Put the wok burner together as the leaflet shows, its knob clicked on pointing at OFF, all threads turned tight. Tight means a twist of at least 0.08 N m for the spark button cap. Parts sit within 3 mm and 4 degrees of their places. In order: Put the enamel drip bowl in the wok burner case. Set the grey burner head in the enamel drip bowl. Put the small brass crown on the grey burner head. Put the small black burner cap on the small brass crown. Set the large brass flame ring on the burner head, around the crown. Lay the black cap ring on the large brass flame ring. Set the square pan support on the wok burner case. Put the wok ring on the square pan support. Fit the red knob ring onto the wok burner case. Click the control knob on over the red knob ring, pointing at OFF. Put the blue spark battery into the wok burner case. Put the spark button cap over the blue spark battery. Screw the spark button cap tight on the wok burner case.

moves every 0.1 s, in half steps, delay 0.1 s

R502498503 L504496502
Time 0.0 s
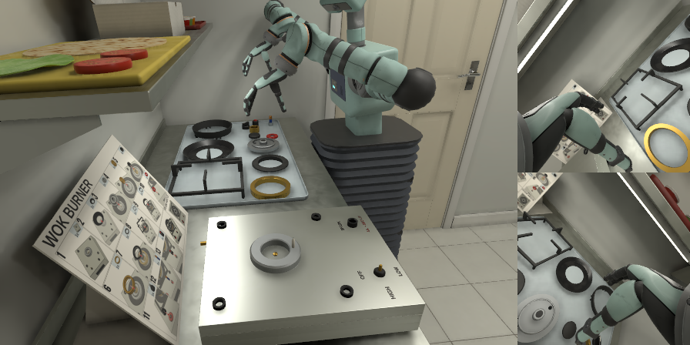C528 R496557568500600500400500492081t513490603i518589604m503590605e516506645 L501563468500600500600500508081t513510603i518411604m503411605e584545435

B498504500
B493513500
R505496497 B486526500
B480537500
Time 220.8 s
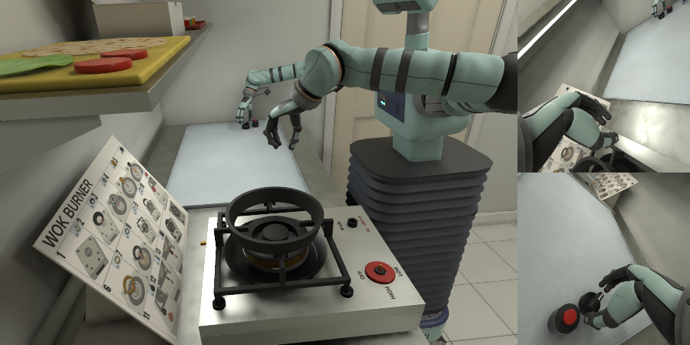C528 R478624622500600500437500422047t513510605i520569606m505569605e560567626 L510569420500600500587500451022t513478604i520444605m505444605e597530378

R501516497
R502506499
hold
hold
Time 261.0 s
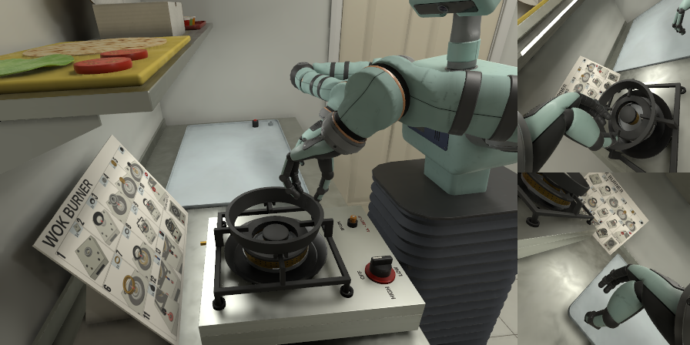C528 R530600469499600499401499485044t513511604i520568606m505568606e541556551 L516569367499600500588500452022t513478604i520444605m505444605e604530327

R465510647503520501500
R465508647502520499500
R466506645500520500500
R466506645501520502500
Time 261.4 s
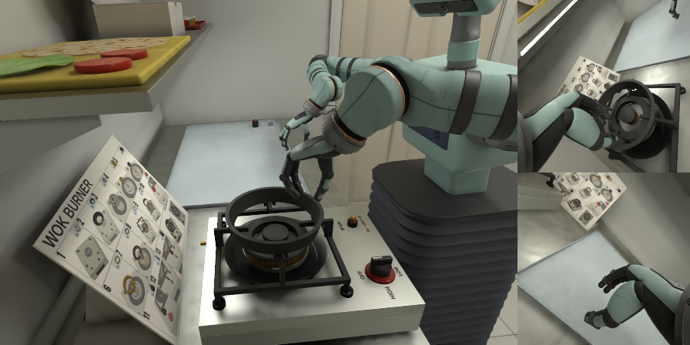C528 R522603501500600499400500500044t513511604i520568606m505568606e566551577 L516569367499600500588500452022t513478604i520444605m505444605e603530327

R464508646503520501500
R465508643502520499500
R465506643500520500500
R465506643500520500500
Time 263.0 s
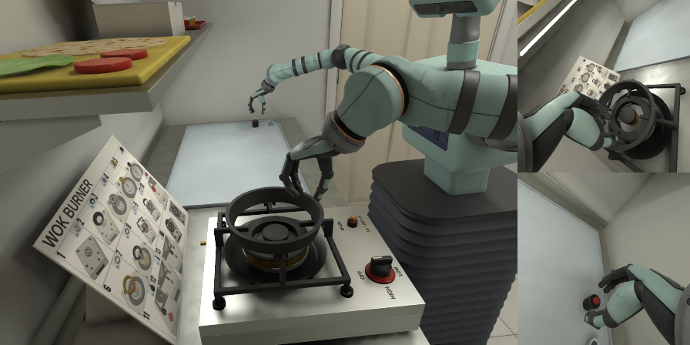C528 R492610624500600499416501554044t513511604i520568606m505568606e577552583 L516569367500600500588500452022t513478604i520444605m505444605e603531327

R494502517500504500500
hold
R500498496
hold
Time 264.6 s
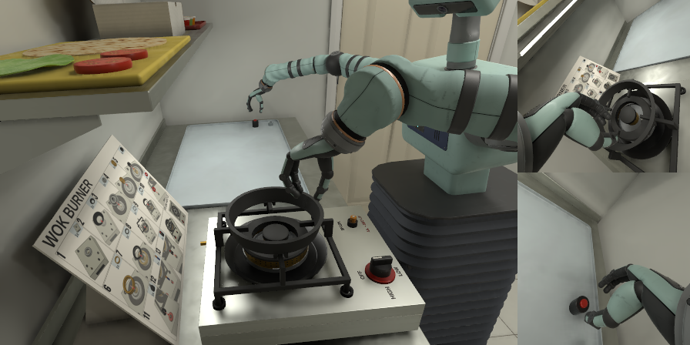C528 R490611627500600499417500556044t513511604i520568606m505568606e574554582 L516568367499600500588500452022t513478604i520444605m505444605e603531327

R498532497
R498542497503498501500
R501540497
R502532499
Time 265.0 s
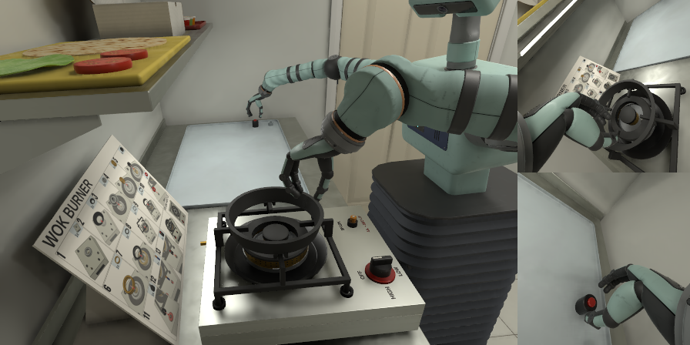C528 R489620627500600500416500555044t513511604i520568606m505568606e573559581 L516569367500600500588500452022t513478604i520444605m505444605e603531327

R502522499
R503514498
hold
R502500499
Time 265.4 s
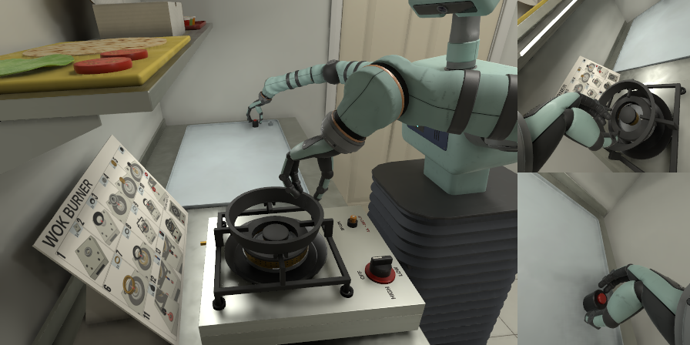C528 R489625627500600500416500555044t513511604i520568606m505568606e572562580 L516568367500600500588500452022t513478604i520444605m505444605e603531327

hold
hold
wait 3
Rt500501500i500498500m500498500
R503494501t500505500i500497500m500497499
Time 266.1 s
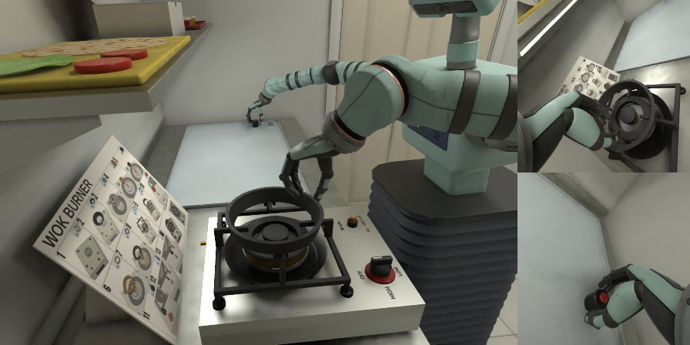C528 R489625627500600500416500555044t513511604i520567606m505567606e571562580 L516568367500600500588500452022t513478604i520444605m505444605e603531327

Rt500502500
Rt500502500
Rt500507499i499496499m500496499
Rt500501500i500498500m500500501
Rt500505499i500496499m500498500
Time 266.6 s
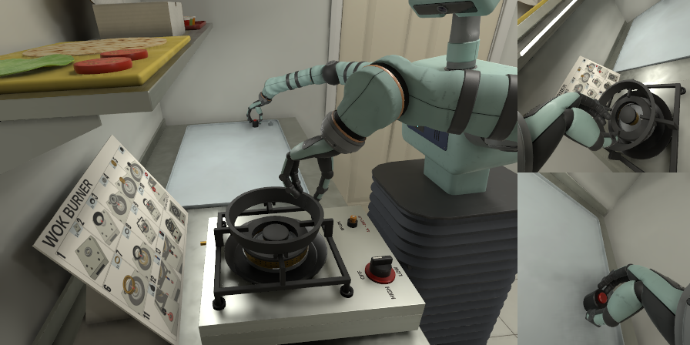C528 R489625627500600500416500555034t513517604i520563605m505563604e571562580 L516568367500600500588500452022t513478604i520444605m505444605e603531327

Rt500503500i500496500m500497500
Ri500495500m500495500
Rt500503500m500496500
Rt500498500i500501500m500496500
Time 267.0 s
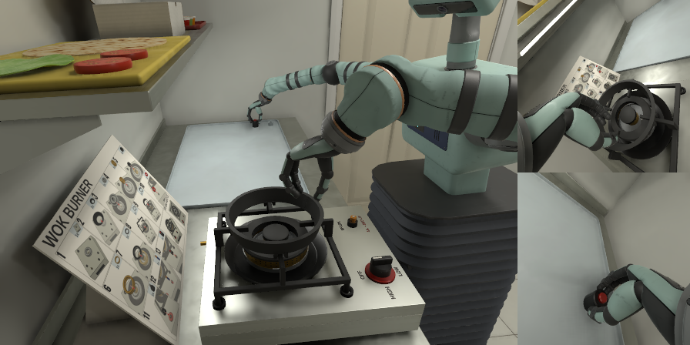C528 R489625627500600500416500555028t513519604i520559605m505560605e571562580 L516568367500600500588500452022t513478604i520444605m505444605e603531327

Ri500501500m500495500
Rt500502500i500498500m500499500
Rt500509499i500495499m500499499
hold
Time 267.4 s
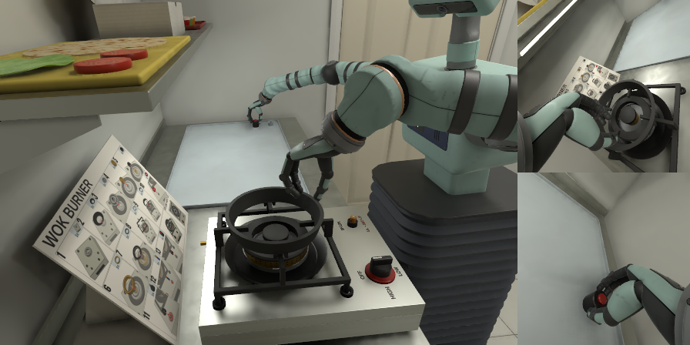C528 R489625627500600500416500555026t513519604i520558605m505558605e571562580 L516569367500600500588500452022t513478604i520444605m505444605e603531327

R503494498m500498499
R503490498t501508498i499496499m500496499
R503482498t501510498i499495499m500495499
R501476495
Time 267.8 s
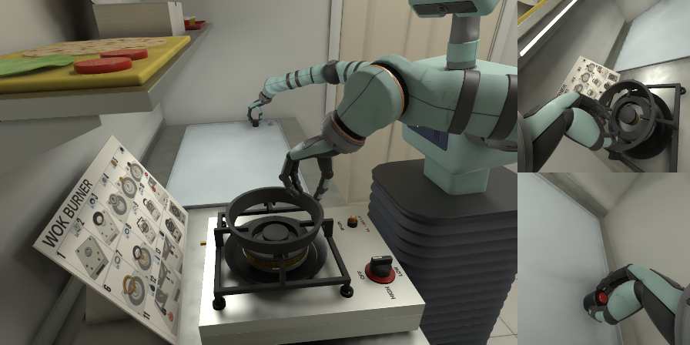C528 R489624627500600500416500555025t513521604i520558605m505558605e572561581 L516569367500600500588500452022t513478604i520444605m505444605e603531327

R505472476500492500500t501511498i499493499m500494499
R509472456500482500500m500494498
R513476427500468500500t501512497i499492499m500493498
R518480404500458500500t501514496i499492498
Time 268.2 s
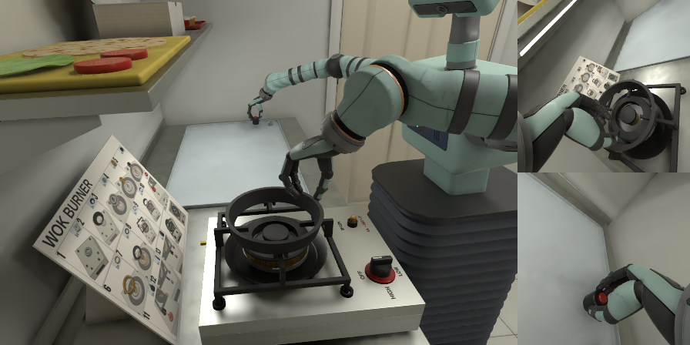C528 R490619618500600501410499543024t513521604i520557606m505557605e579554584 L516568367500600500588500452022t513478604i520444605m505444605e603531327

R520480387498452501500t501516496i499492498
R519480378497448499500
R520480375497448499500m500493497
R520480375497448499500
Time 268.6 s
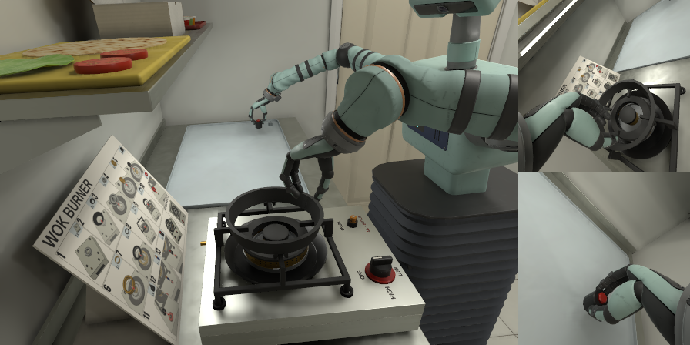C528 R494615592499600501400499507024t513521604i521557606m505557605e587545586 L516568367500600500588500452022t513478604i520444605m505444605e603531327

R520482375499446498500
R520482375500446500500
R520480375497446499500e494492497
R522480374497446499500
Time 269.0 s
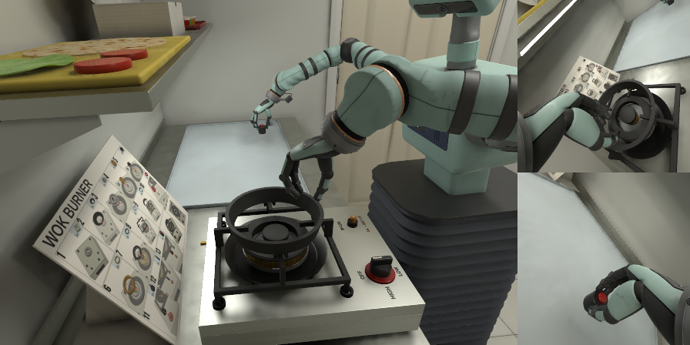C528 R499612565500600501405500467024t513521604i521557606m506557605e588542586 L516568367500600500588500452022t513478604i520444605m505444605e603531327

R522480374497446499500
R520482375497446499500
R520482375498446501500
R520480375498446501500
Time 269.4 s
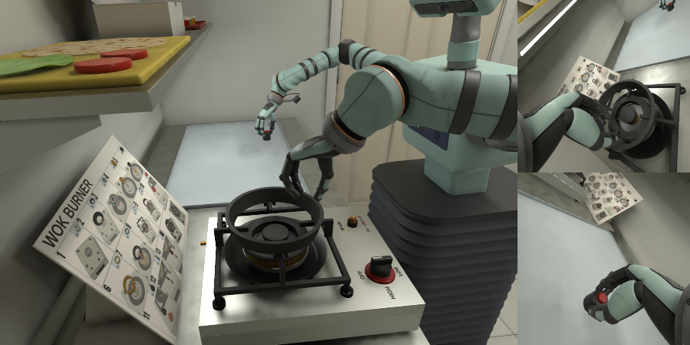C528 R503608538499600500426500433024t513521604i521557606m506557605e583545585 L516569367500600500588500452022t513478604i520444605m505444605e603531327

R520480375499446498500
R520480375499446498500
R518482376498446501500
R519482378498448501500
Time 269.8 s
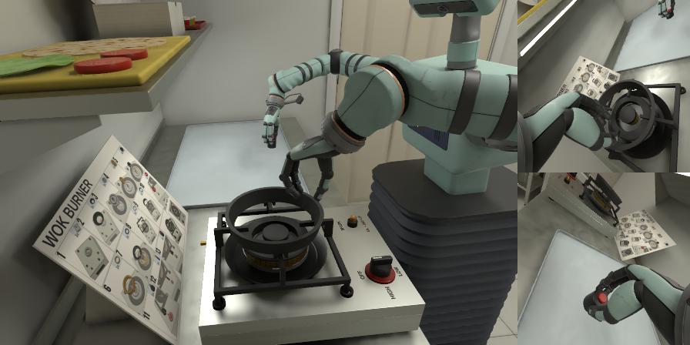C528 R507605510499600500459500409024t513521604i521557606m506557605e569554579 L516569367500600499588500452022t513478604i520444605m505444605e603531327

R519480378500448500500e421532444
R519480378500448500500e416524431
R521480377497448499500
R522482379497448499500
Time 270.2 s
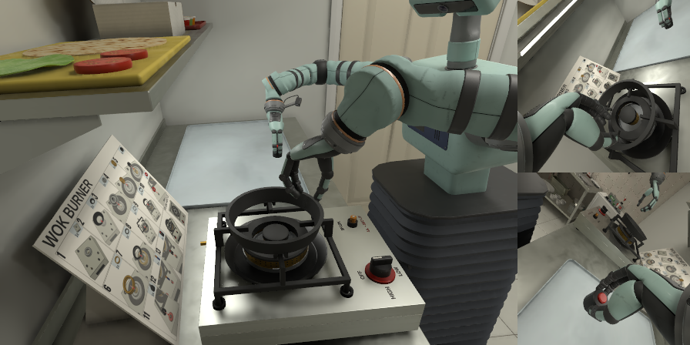C528 R511601483500600500499500400024t513521604i521557606m506557605e552560565 L516569367500600500588500452022t513478604i520444605m505444605e603531327

R520480380500448500500
R520480380500448500500
R520482380498448501500
R521482381498450501500
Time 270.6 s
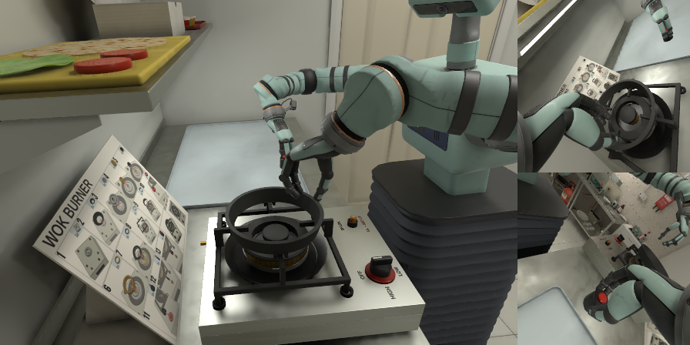C528 R515598455500600500539500408024t513521604i521557606m506557605e537562540 L516569367500600500588500452022t513478604i520444605m505444605e603531327

R521482381498450501500
R520480382498450501500
R519482394498454501500
R517486409498460501500
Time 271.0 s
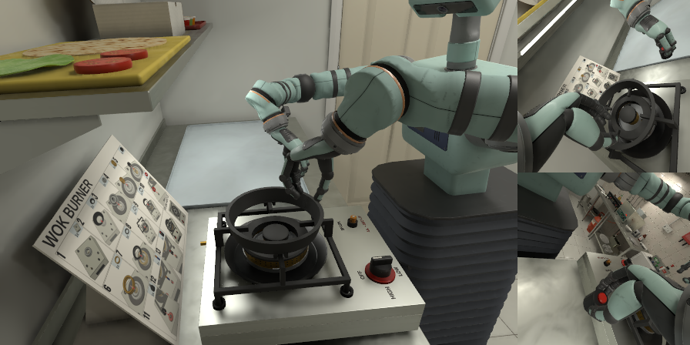C528 R519594429501600500570500429024t513521604i521557606m506557605e532560509 L516569366500600500588500452022t513478604i520444605m505444605e604531327

R512488433498470501500
R509490456499480503500
R507494480
hold
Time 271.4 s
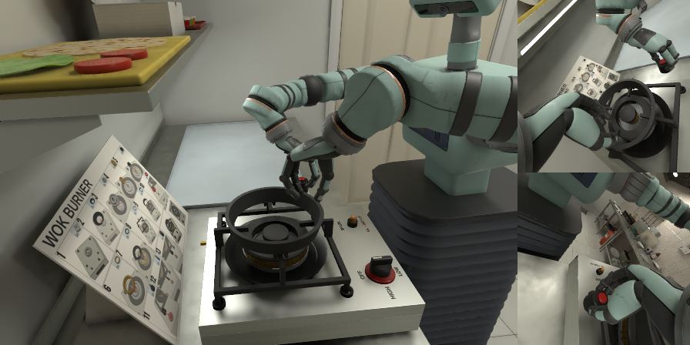C528 R521593418500600500581500442024t513521604i521557606m506557605e534557493 L516569366499600500588500452022t513478604i520444605m505444605e603531327

hold
Rt502516495i498492497
hold
hold
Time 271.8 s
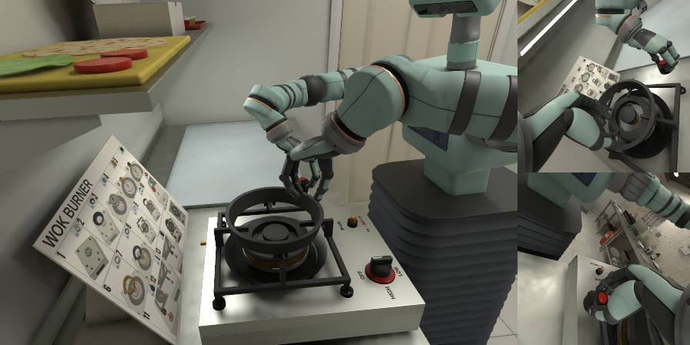C528 R520593418500600500581500441024t514521604i520557605m505557605e534557493 L516569367499600500588500452022t513478604i520444605m505444605e603531327

R502496503
R501496506
hold
R502498503
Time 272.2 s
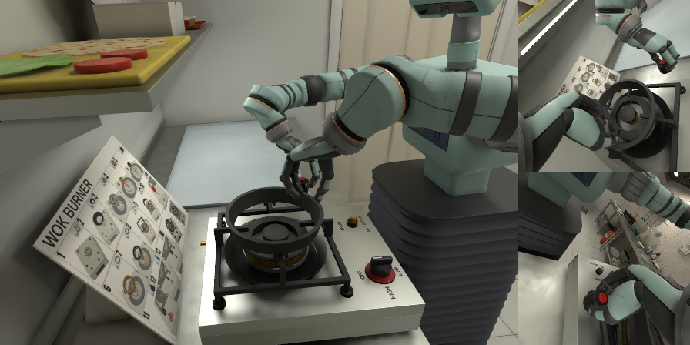C528 R520593419500600500581500441024t514521604i520557605m505557605e534557493 L516569367499600500588500452022t513478604i520444605m505444605e603531327

hold
hold
B497502500
B488510500
B476520501
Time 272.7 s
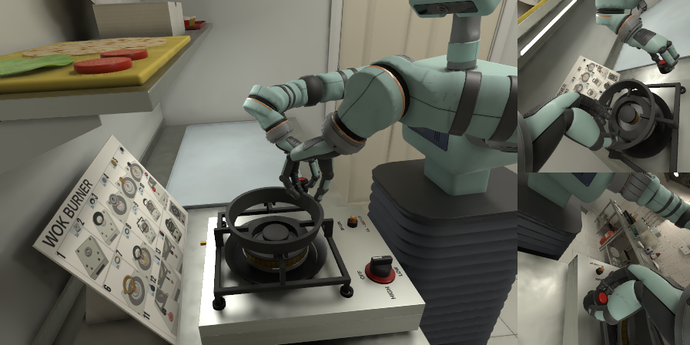C528 R521593418500600500581500441024t514521604i520557605m505557605e537557492 L516569366500600499588500452022t513478604i520444605m505444605e606531325

B467528501
R517492493 B461532501
B461532501
B466528501
